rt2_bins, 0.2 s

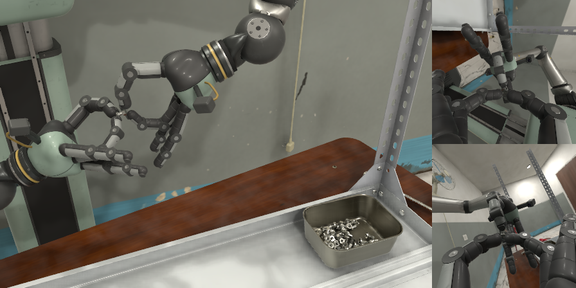R 410 81 986, 27 86 43, 94 -14 -32, 3, tips 0 -12 129, 23 96 135, 0 8 130, -23 96 135. L 412 87 988, -28 -86 -42, -12 -41 91, 5, tips 0 13 128, 23 -95 135, 0 -10 130, -23 -95 135. Camera 990 -105 1313, -72 44 -54, 53 85 0

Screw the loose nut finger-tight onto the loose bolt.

0 128 128 128 128 128 128 255 128 128 128 128 128 128 128 128 128 128 128 128 128 128 128 127 124 127 248 128 128 128 128 128 128 128 128 128 128 128 128
